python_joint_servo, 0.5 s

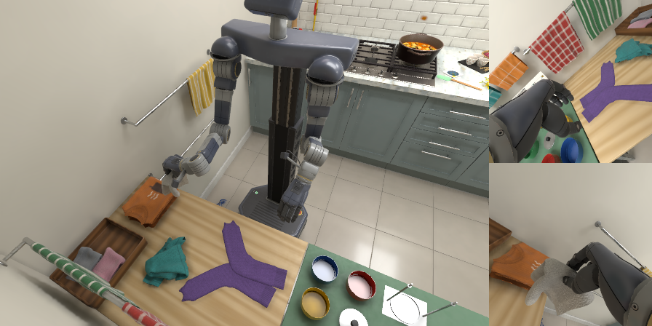R joints -8 31 -13 75 -56 -115 87, 500 -272 1062, 0 -38 -93, 1 -93 38, 6, tips 14 34 124, 22 55 126, 5 55 127, -13 49 122, -28 49 110. L joints 21 -1 -1 125 18 -80 -20, 429 253 1083, 18 -2 -98, -98 8 -18, 47, tips 15 -16 125, 21 -78 125, 4 -78 125, -13 -78 122, -28 -80 109. Torso joints 762. Base. Camera 892 408 1899, -54 -38 -75, -52 85 -6
right.servo_j([-0.143, 0.541, -0.231, 1.306, -0.971, -2.013, 1.519])
right.gripper.move(0.006)
right.move_thumb(0.014, 0.034, 0.124)
right.move_index(0.022, 0.055, 0.126)
right.move_middle(0.005, 0.055, 0.127)
right.move_ring(-0.013, 0.049, 0.122)
right.move_little(-0.028, 0.049, 0.110)
left.servo_j([0.363, -0.021, -0.021, 2.183, 0.318, -1.388, -0.352])
left.gripper.move(0.047)
left.move_thumb(0.015, -0.016, 0.125)
left.move_index(0.021, -0.078, 0.125)
left.move_middle(0.004, -0.078, 0.125)
left.move_ring(-0.013, -0.078, 0.122)
left.move_little(-0.028, -0.080, 0.109)
torso.move(0.762)
base.move(0.000, 0.000, 0.000)

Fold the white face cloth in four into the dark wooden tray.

right.servo_j([-0.143, 0.541, -0.231, 1.306, -0.972, -2.015, 1.518])
right.gripper.move(0.001)
right.move_thumb(0.018, 0.057, 0.116)
right.move_index(0.020, 0.041, 0.120)
right.move_middle(0.005, 0.046, 0.122)
right.move_ring(-0.013, 0.048, 0.121)
left.move_thumb(0.015, -0.015, 0.124)
left.move_ring(-0.012, -0.078, 0.121)
